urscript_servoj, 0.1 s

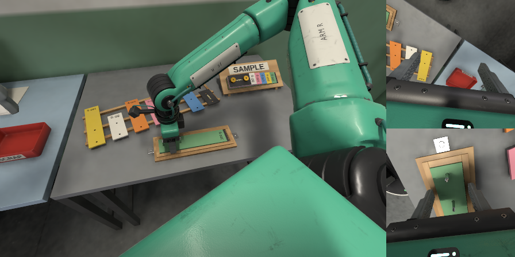R joints 115 41 -125 128 -87 64 13, 438 -171 37, 0 0 -100, 92 -38 0, 64. L joints 117 40 -84 111 -62 104 -104, 462 152 319, 0 0 -100, 0 100 0, 110. Torso joints 546. Base. Camera 119 -43 512, 53 -36 -77, -56 -83 0
servoj([1.9992, 0.7073, -2.1882, 2.2351, -1.5115, 1.1170, 0.2344]) # right
rq_move(106) # right
servoj([2.0404, 0.7047, -1.4599, 1.9457, -1.0757, 1.8103, -1.8193]) # left
rq_move(0) # left
set_torso([0.546])
set_base([0.000, 0.000, 0.0000])

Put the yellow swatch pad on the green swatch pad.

servoj([2.0477, 0.7179, -2.1533, 2.2355, -1.4396, 1.1560, 0.1889]) # right
servoj([2.0400, 0.7051, -1.4602, 1.9467, -1.0764, 1.8097, -1.8191]) # left
